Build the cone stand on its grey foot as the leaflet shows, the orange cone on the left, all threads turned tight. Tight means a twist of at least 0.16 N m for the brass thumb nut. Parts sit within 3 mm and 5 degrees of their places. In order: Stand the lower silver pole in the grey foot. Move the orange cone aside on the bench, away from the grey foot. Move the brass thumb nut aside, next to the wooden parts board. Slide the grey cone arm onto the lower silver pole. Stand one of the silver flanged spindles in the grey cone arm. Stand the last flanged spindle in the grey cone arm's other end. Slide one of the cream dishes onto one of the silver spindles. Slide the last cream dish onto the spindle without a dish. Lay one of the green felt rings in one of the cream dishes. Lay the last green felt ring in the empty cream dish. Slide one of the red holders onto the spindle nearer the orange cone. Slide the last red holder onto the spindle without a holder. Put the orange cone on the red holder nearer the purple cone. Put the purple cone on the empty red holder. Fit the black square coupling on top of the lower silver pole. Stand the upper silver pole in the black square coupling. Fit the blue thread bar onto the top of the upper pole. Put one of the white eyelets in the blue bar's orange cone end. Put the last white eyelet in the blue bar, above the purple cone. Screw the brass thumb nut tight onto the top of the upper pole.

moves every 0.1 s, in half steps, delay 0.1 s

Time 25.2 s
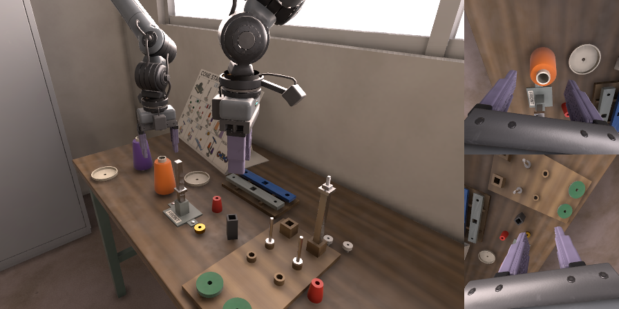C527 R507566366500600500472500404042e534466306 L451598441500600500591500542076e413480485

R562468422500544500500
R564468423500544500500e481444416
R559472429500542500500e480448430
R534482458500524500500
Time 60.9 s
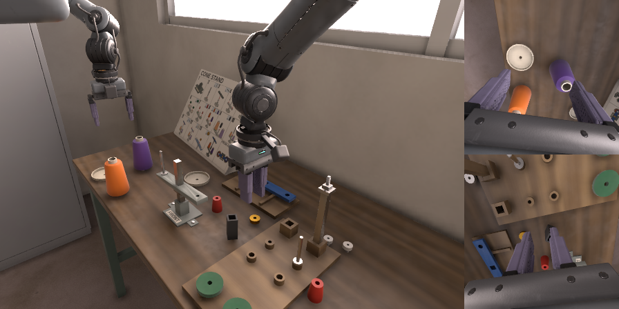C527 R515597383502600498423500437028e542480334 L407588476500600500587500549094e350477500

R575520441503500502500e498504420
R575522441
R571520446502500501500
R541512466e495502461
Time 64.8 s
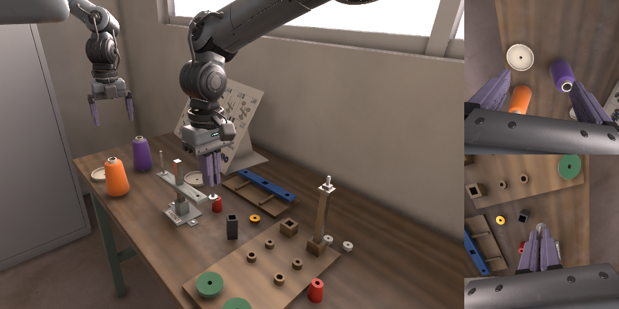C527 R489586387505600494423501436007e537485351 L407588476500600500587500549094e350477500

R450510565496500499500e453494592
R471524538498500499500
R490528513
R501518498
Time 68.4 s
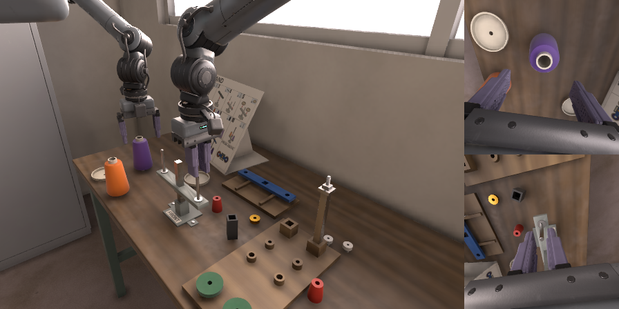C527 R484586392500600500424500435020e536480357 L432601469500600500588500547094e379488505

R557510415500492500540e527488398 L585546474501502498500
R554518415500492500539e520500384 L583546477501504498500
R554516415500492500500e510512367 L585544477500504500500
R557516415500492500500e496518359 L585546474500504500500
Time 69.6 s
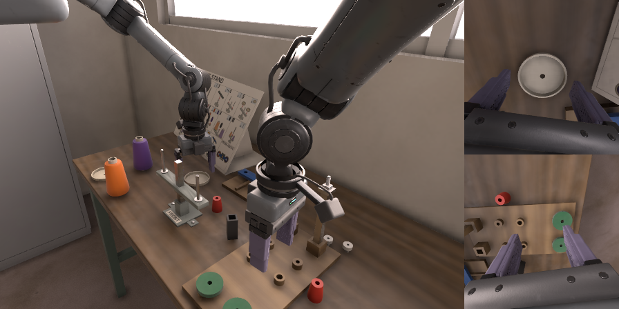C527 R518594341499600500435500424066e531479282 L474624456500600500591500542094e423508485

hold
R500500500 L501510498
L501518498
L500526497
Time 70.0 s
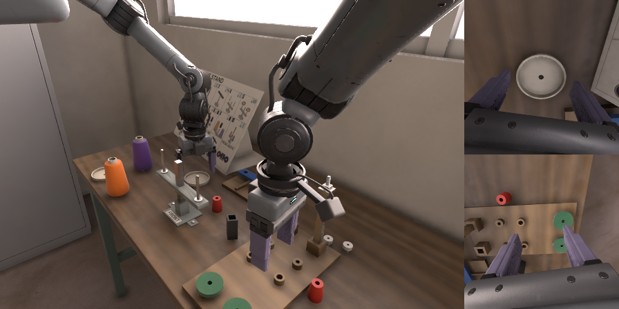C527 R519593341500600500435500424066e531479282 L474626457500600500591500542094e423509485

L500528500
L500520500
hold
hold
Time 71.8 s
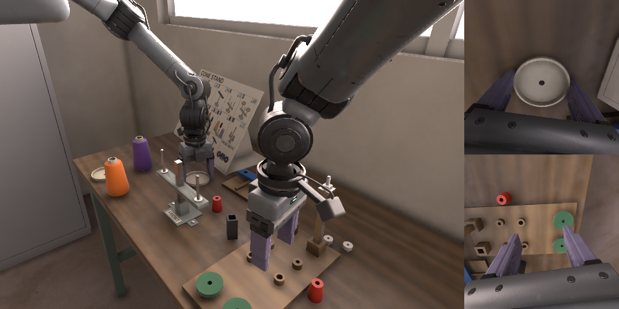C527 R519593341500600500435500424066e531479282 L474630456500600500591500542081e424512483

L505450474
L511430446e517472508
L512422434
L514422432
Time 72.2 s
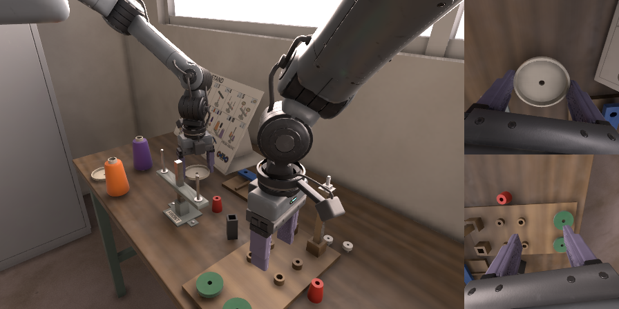C527 R519593341500600500435500424066e531479282 L475620450500600500591500542081e425507485

L511422433
L511420433
L512418434e542468484
L514418432e559444479
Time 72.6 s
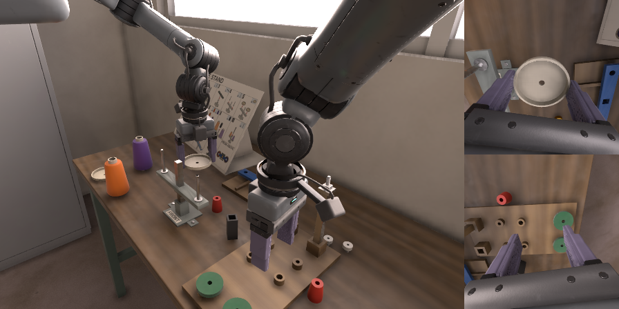C527 R519593341500600500435500424066e531479282 L478602435500600500591500542081e431503484

L513426430e569428472
L514440425e574424458
L514462412e573442440
L516480402e567466425
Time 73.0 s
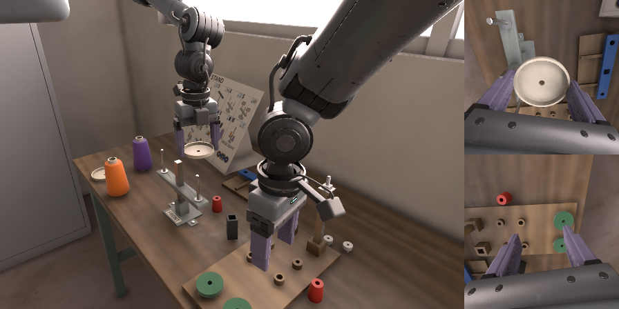C527 R519594341500600500435500424066e531479282 L481585420500600500591500542081e445488477

L518484400e556482422
L518484400e550488417
L518498403e542504411
L516516409e530518417
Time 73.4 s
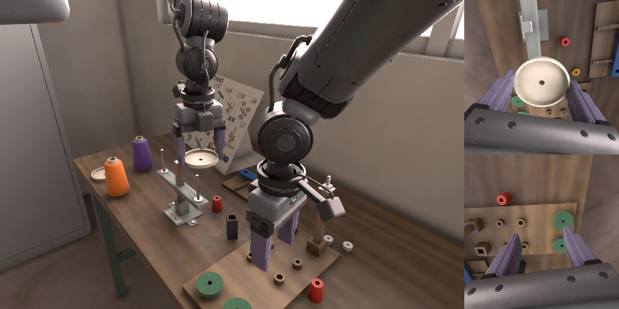C527 R519593341500600500435500424066e531479282 L484581398500600500591500542081e459483459

L509526444
L502528484
L500516503
hold
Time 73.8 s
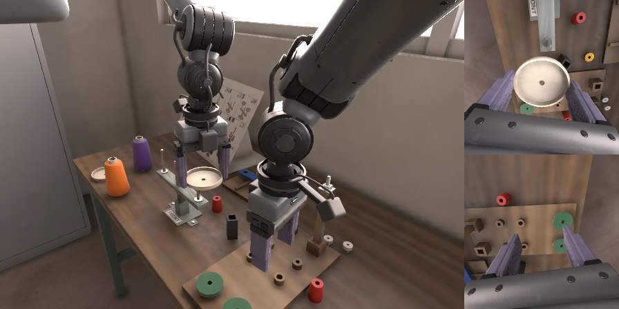C527 R519593341500600500435500424066e531479282 L487586385500600500591500542081e463487447

hold
L500500500
L498500506
L488500529
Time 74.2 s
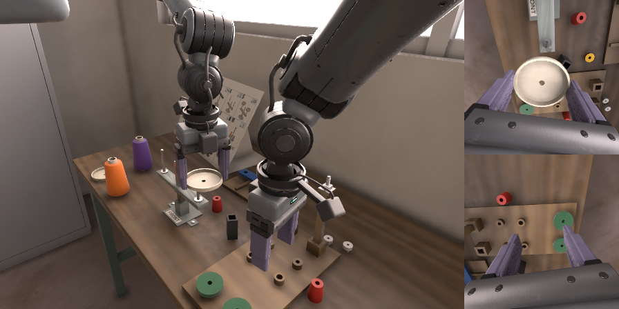C527 R519593341500600500435500424066e531479282 L487586385500600500591500542081e463487447

L477500550
L477500553
L483502540
L493506520
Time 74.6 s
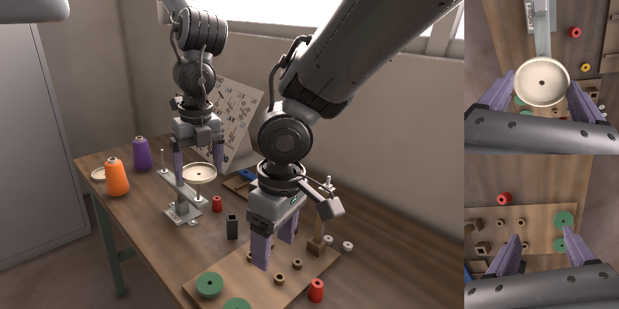C527 R519593341500600500435500424066e531479282 L483587394500600500591500542081e459487456

L498510506
L500512500
L500514500
L500518500
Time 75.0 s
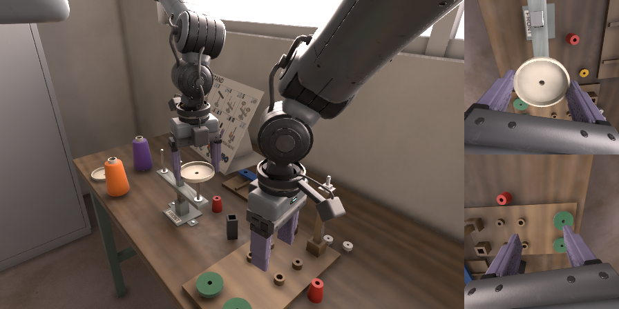C527 R519593341500600500435500424066e531479282 L482589396500600500591500542081e458488458

L500522500
L500516500
hold
hold
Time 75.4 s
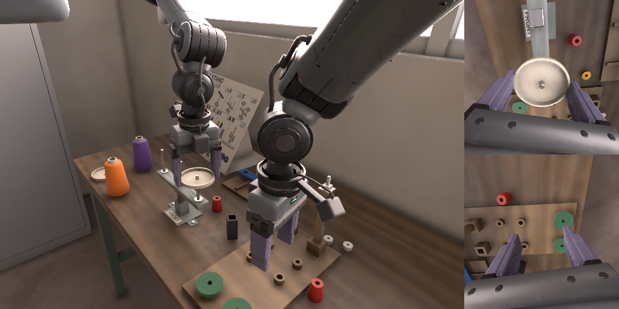C527 R519593341500600500435500424066e531479282 L482593397500600500591500542081e458490457

hold
L500522500
L500544500e500520487
L498552499
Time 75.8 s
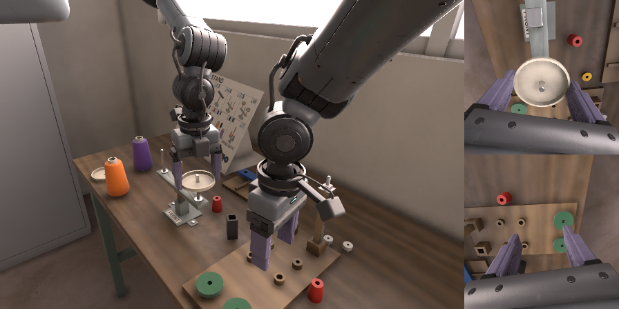C527 R519593341500600500435500424066e531479282 L482596397500600500591500542081e458491457

L500548500
L500534500
L500516500
L500506500
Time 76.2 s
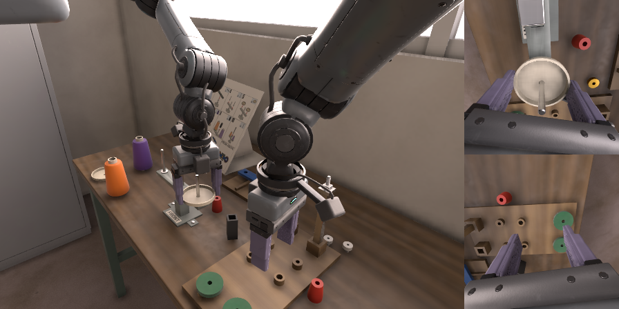C527 R519593341500600500435500424066e531479282 L482605396500600500591500542081e457496454

L500502500
hold
hold
L500500500500500500513
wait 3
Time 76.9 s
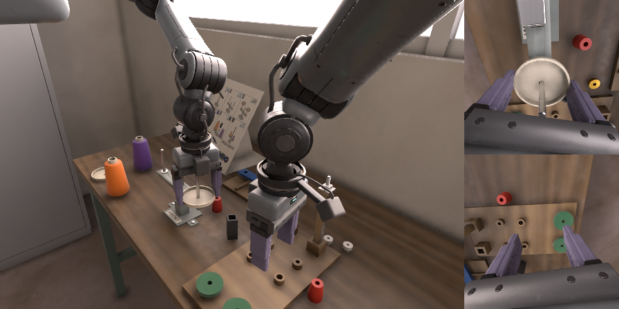C527 R519593341500600500435500424066e531479282 L482605396500600500591500542081e457497454

hold
hold
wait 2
L500464500
L500428500
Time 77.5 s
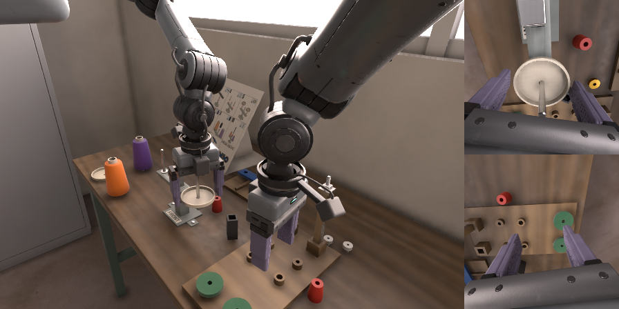C527 R519593341500600500435500424066e531479282 L482605396500600500591500542094e457497454

L502418501
L495424504e507450518
L467444523
L440468550
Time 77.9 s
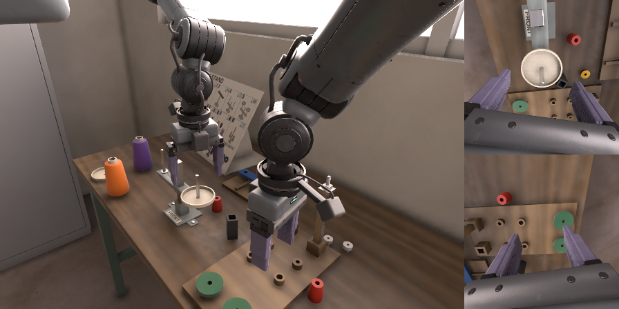C527 R519593341500600500435500424066e531479282 L481589397500600500591500542094e458487458

L424490560
L421502561
L423506559
L421506561e447494563
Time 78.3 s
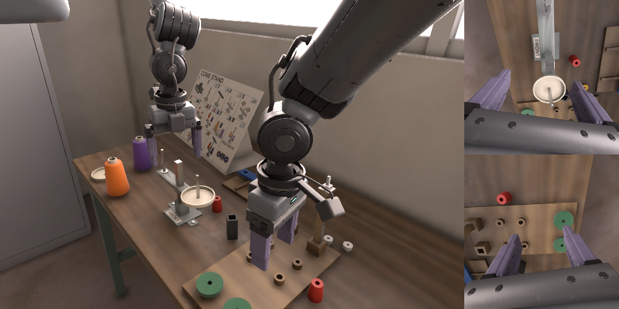C527 R519593341500600500435500424066e531479282 L466585409500600500591500542094e450485473

L421506561e444490561
L421504561
L421506561
L421508561
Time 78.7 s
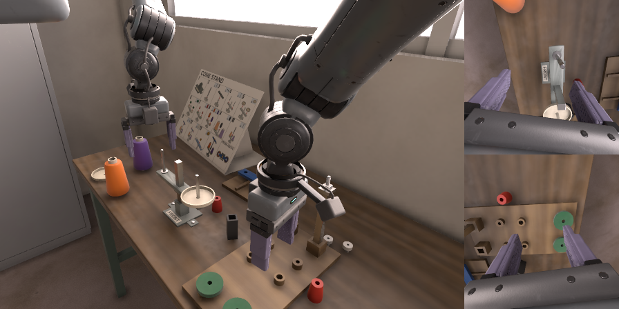C527 R519593341500600500435500424066e531479282 L449586422500600500591500542094e437483487

L425522556e403518552
L429538554e384536547
L429544554e365542539
L432546554e354536530
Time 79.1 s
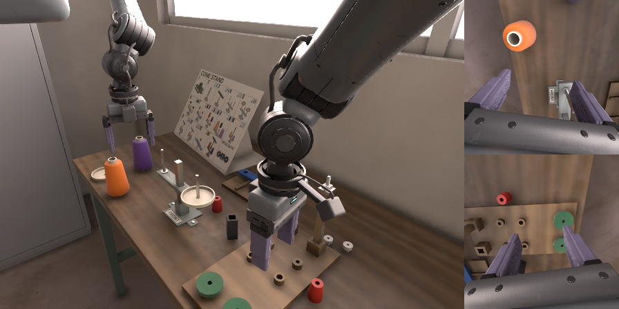C527 R519593341500600500435500424066e531479282 L432591435500600500591500542094e414487499

L432548554e358522518
L433550552e367512507
L437556550e381508498
L439562547e403504492
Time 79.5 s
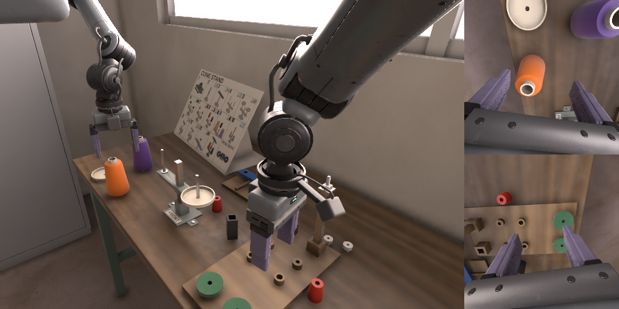C527 R519593341500600500435500424066e531479282 L417602447500600500591500542094e383493503

L441564545e417504487
L442564547e437504487
L442564547e451504488
L447558543e458508486
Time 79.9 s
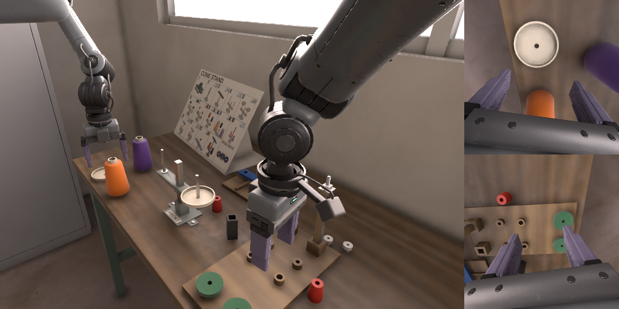C527 R519593341500600500435500424066e531479282 L403616458500600500591500542094e365494501

L466534525e473506489
L490510507
hold
hold
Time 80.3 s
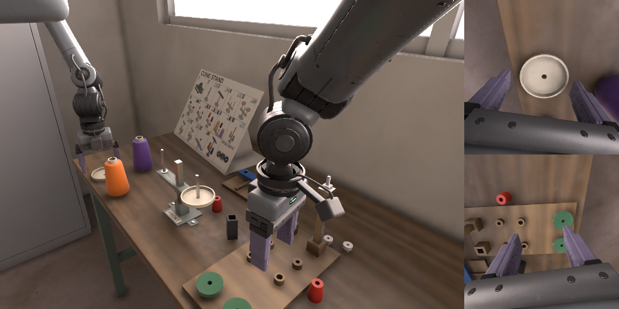C527 R519593341500600500435500424066e531479282 L395624464500600500591500542094e360495499

hold
hold
L502510501
L503520502
L503526500
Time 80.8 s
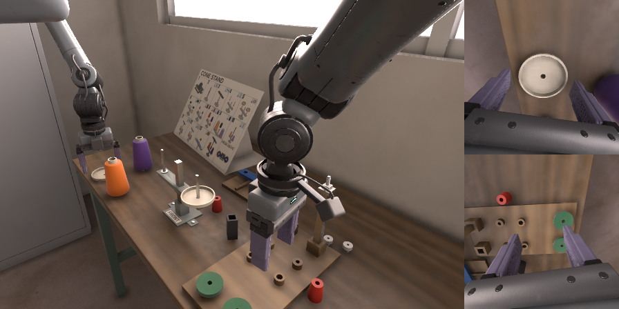C527 R519593341500600500435500424066e531479282 L396625464500600500591500542094e360496499

L501528498
L500518500
L499506502
hold
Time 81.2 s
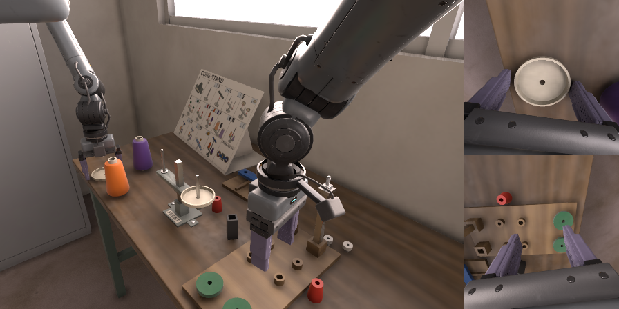C527 R519593341500600500435500424066e531479282 L396630464500600500591500542094e363500498

L500500500500500500460
L501500498500500500460
L500500500500500500460
hold
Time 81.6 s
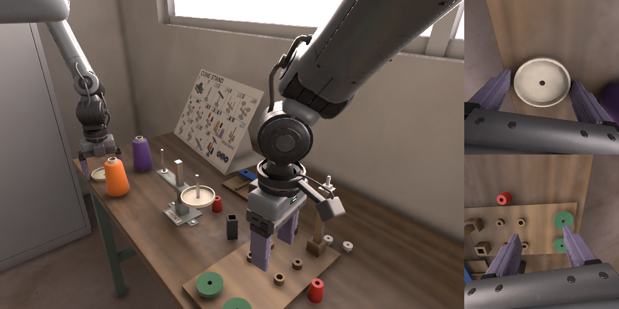C527 R519593341500600500435500424066e531479282 L396630464500600500591500542094e363500498

hold
L500500500500500500460
L500500500500500500490
L500500500500500500490
L500500500500500500490
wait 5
L500488500
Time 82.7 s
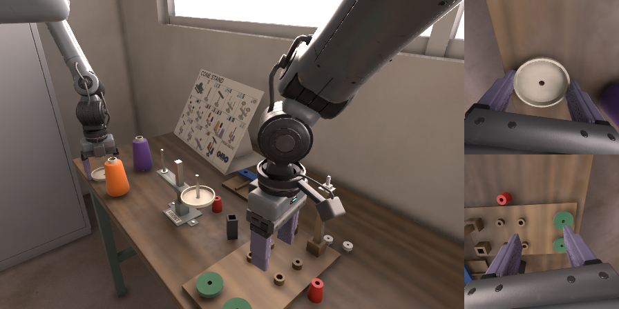C527 R519593341500600500435500424066e531479282 L396630464500600500591500542080e363500498

L504472498
L514446491
L529422479
L535410477
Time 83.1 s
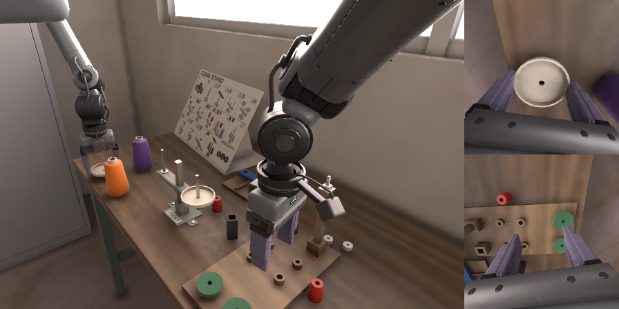C527 R519593341500600500435500424066e531479282 L397624463500600500591500542080e360496499

L537406475
L542412471e519478514
L548424466
L560444457
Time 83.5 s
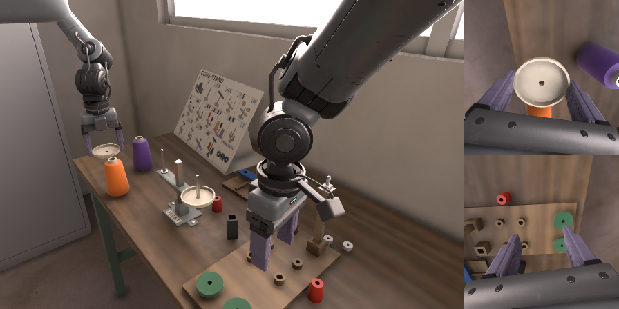C527 R519594341500600500435500424066e531479282 L406604457500600500591500542080e360490501

L571464449
L577472445
L577470445e629524495
L577470445e632514487
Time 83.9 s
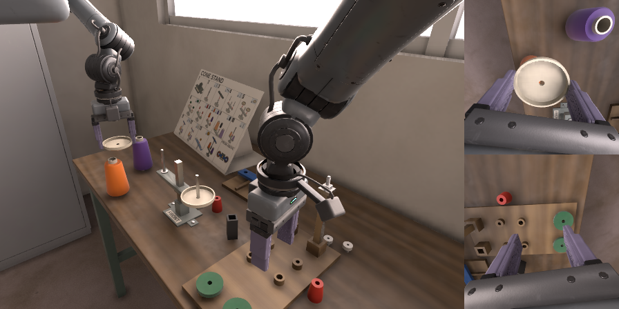C527 R519593341500600500435500424066e531479282 L421594446500600500591500542080e381495503

L578470444e642492482
L578470444e651464474
L577468448e643448463
L575468447e628444454
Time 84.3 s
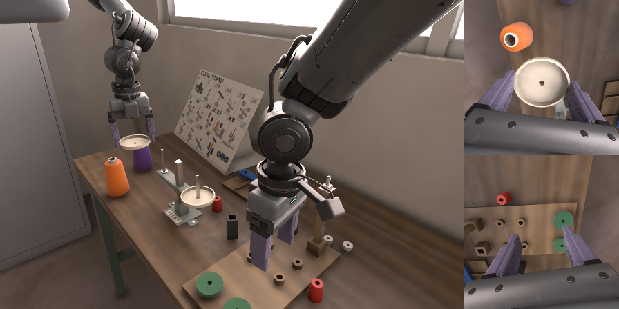C527 R519593341500600500435500424066e531479282 L438587434500600500591500542080e412493498

L574472446e608452447
L575490444e585482444
L569512449e563508447
L541524469
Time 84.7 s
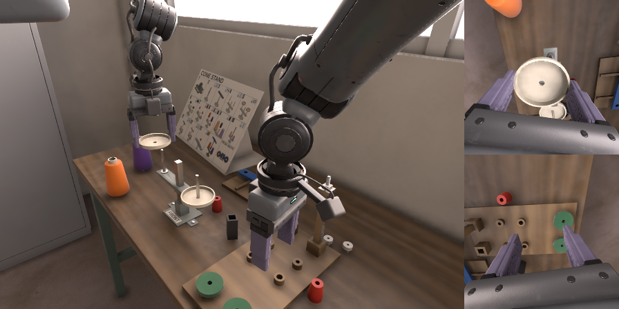C527 R519593341500600500435500424066e531479283 L455582422500600500591500542080e437484487

L512526491
L499518502
hold
hold
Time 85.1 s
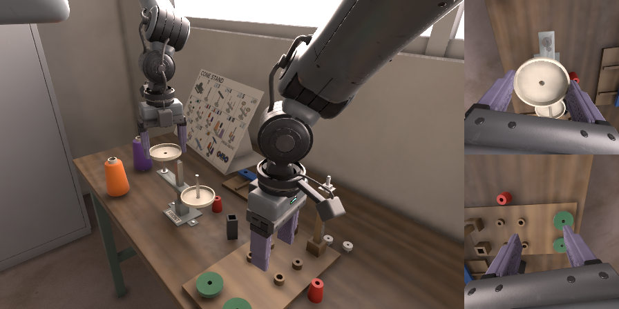C527 R519593341500600500435500424066e531479282 L460587418500600500591500542080e441488482

L500500500
L496500505
L485500529
L477500553
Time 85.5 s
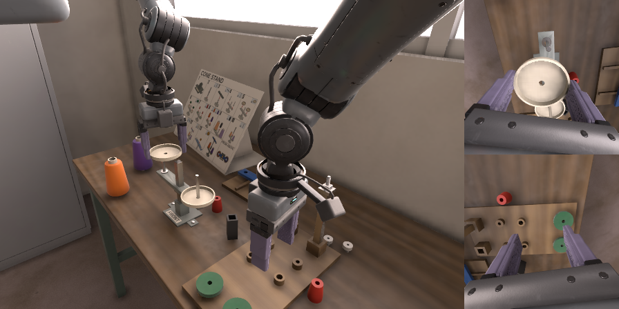C527 R519593341500600500435500424066e531479282 L460587418500600500591500542080e440488483

L476500555
L483500540
L491506518
L498510506
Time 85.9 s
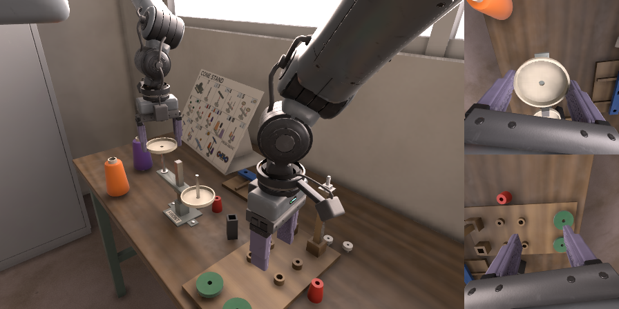C527 R519593341500600500435500424066e531479282 L455587429500600500591500542080e431486491

L500512500
L500512500
L500518500
L500522500
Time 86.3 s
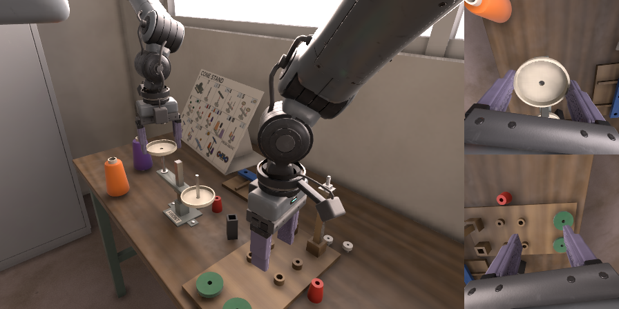C527 R519593341500600500435500424066e531479282 L455589430500600500591500542080e430487491

L500516500
hold
hold
hold
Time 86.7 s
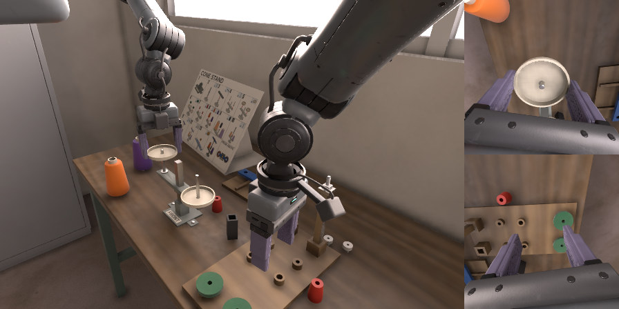C527 R519593341500600500435500424066e531479282 L455593430500600500591500542080e430489490

L500522500
L500544500e502522491
L498552499e501526488
L500548500e498528489
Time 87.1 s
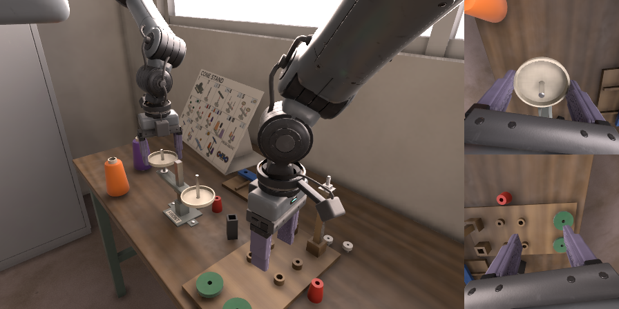C527 R519593341500600500435500424066e531479282 L455599430500600500591500542080e430492489

L500534500e498520493
L500518500
L500506500
hold
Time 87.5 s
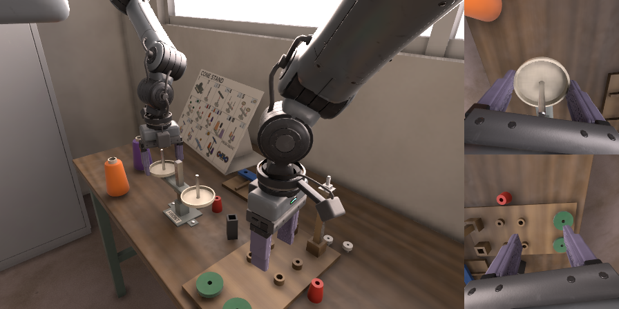C527 R519593341500600500435500424066e531479282 L455605430500600500591500542080e430496488

hold
L500500500500500500514
hold
hold
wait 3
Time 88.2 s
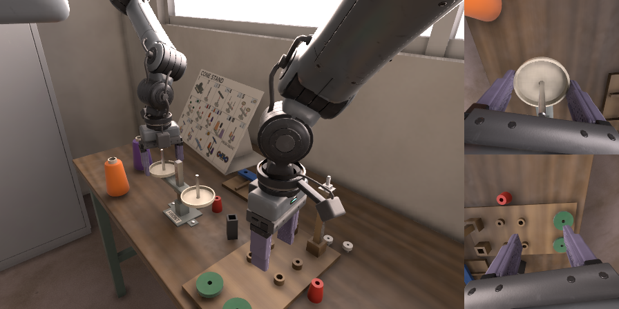C527 R519593341500600500435500424066e531479282 L455605429500600500591500542088e430496488

hold
hold
R473524509500498500500 L500464500
R446550519500496500500 L500428500
R433560525500494500500 L499418504
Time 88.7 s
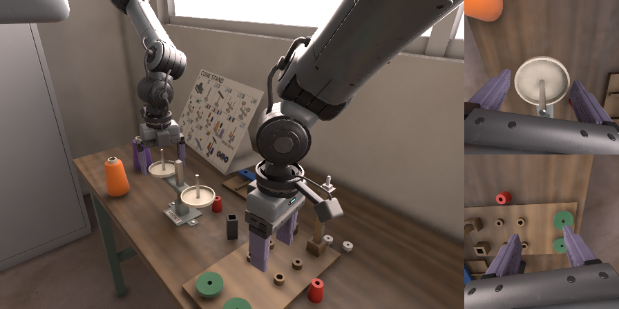C527 R517595342500600500436500424066e532481284 L455602429500600500591500542094e430495488

R436560522500494500500 L495424506500500500482e501448516
R438558518500494500500 L472444527500498500500
R436558522500494500500 L445468553
R433558525500494500500 L428490568500496503500
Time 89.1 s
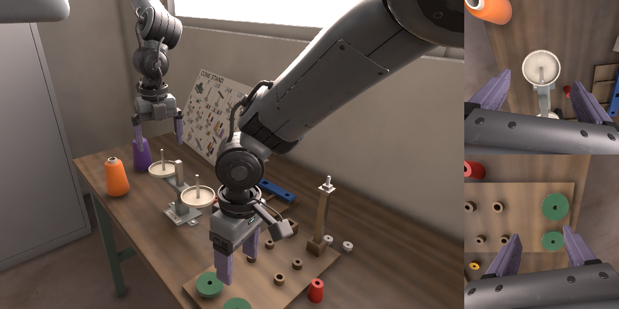C527 R503609346500600500439500421066e535492296 L453586432501600500591499542094e427484493

R439554521 L427502570
R466532509501498498500 L428506568500496500500
R489510502 L428508568e379482534
L431508568500496500500e370488522
